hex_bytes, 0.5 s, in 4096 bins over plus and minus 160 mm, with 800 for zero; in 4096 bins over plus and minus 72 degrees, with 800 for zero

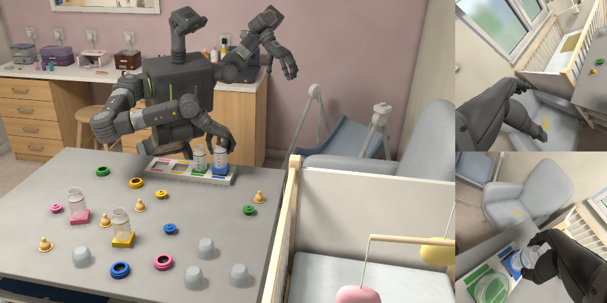R -42 726 1357, 0 100 0, 99 0 14, 43, tips 15 18 124, 24 76 125, 6 76 125, -10 42 57, -22 41 52. L 192 502 1555, 11 98 -14, -61 17 77, 96, tips 15 12 123, 21 -106 124, 4 -106 125, -13 -107 122, -28 -104 102. Base. Camera 848, -1 47 88, 100 2 0

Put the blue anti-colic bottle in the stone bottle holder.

82681280F8027FC805B2C8008008008008008008008008008008008007FA8107F1800800800800800800000800800800800800800800800800800800800800800800800800800
